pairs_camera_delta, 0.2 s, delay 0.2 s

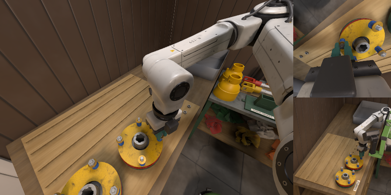R 50 128 387, 0 72 69, -86 35 -36, 16. Base. Camera 1304, 0 -72 -70

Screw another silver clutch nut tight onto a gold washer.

position x=-1 y=-1 z=+1 rotation rx=+0.0 ry=+0.3 rz=+0.3 grip=+12 | base forward=+0 left=+0 turn_left=+0.0
